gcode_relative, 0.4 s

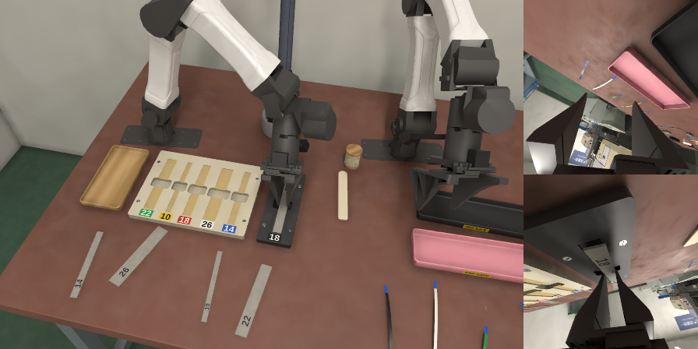R 259 19 26, 63 -2 -77, 15 99 9, 17. L 316 302 122, 62 -1 -78, -28 93 -23, 75. Camera 838 23 767, -66 -6 -75, -9 100 0

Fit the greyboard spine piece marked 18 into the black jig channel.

T1 G91 G1 X-0.1 Y-0.2 Z-1.6 A-0.4 B-0.6 C0.3 S14.5
